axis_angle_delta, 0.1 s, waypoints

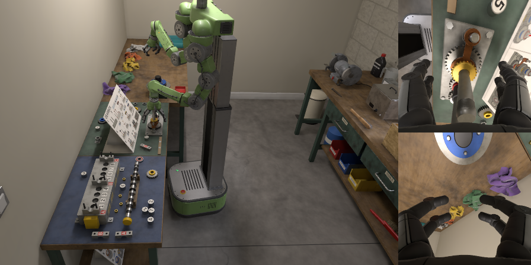R 281 -569 1127, 17 -33 -93, 88 47 0, 52, tips 19 -34 134, 18 34 133, -18 34 134, -18 -34 134. L 332 6 881, 4 -1 -100, 100 0 4, 126, tips 18 72 147, 18 -73 147, -18 -73 147, -18 73 147. Base. Camera 482 1741 2023, -22 -78 -58, -97 23 5

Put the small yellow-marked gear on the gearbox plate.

right position: 0.0 0.0 0.0; gripper: 5.2; thumb: 0.0 0.0 0.0; index: 0.0 0.0 0.0; middle: 0.0 0.0 0.0; ring: 0.0 0.2 -0.1
left thumb: 0.0 0.2 -0.1; index: 0.0 -0.1 0.0; middle: 0.0 -0.1 0.0; ring: 0.0 0.1 0.0
base: 0.0 0.1 0.0
